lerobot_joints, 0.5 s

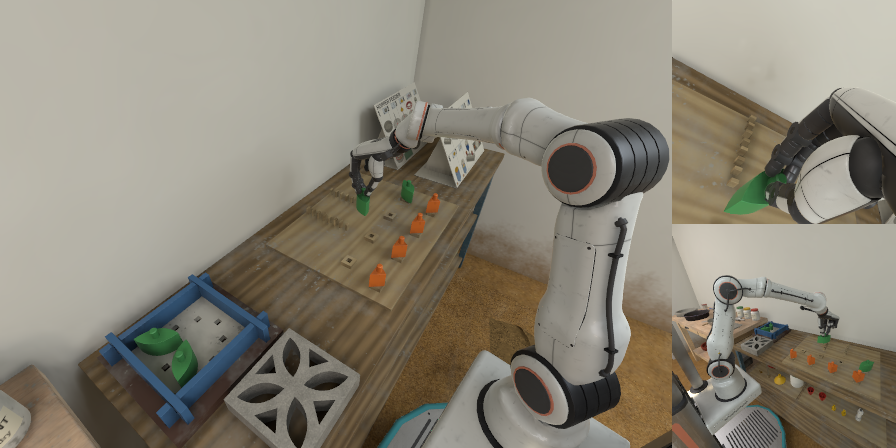R joints 30 13 96 18 43 -56, 666 -244 196, 7 -1 -100, 100 -5 7, 4, tips 22 53 177, 34 78 178, 9 79 179, -14 60 80, -31 59 72. Torso joints 418. Base. Camera 165 440 736, 52 -58 -63, -74 -67 1
{"j1.pos": 29.6, "j2.pos": 13.3, "j3.pos": 95.7, "j4.pos": 18.3, "j5.pos": 42.6, "j6.pos": -56.5, "grip.pos": 3, "thumb_x.pos": 21.9, "thumb_y.pos": 52.8, "thumb_z.pos": 176.6, "index_x.pos": 33.6, "index_y.pos": 77.7, "index_z.pos": 178.1, "middle_x.pos": 9.1, "middle_y.pos": 79.4, "middle_z.pos": 178.7, "ring_x.pos": -13.9, "ring_y.pos": 60.1, "ring_z.pos": 79.9, "little_x.pos": -30.9, "little_y.pos": 59.3, "little_z.pos": 72.4, "t1.pos": 418.2, "forward.pos": 0.0, "left.pos": 0.0, "turn_left.pos": 0.0}

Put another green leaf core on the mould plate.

{"j1.pos": 12.7, "j2.pos": 7.8, "j3.pos": 102.7, "j4.pos": 4.1, "j5.pos": 33.5, "j6.pos": -27.1, "grip.pos": 0, "thumb_x.pos": 22.3, "thumb_y.pos": 65.2, "thumb_z.pos": 172.6, "index_x.pos": 32.1, "index_y.pos": 72.4, "index_z.pos": 176.1, "middle_x.pos": 8.7, "middle_y.pos": 71.7, "middle_z.pos": 175.5, "ring_x.pos": -14.1, "ring_y.pos": 60.4, "ring_z.pos": 79.7, "little_x.pos": -30.3, "little_y.pos": 59.1, "little_z.pos": 72.8, "t1.pos": 418.3, "forward.pos": -0.1, "left.pos": -0.1, "turn_left.pos": 0.0}
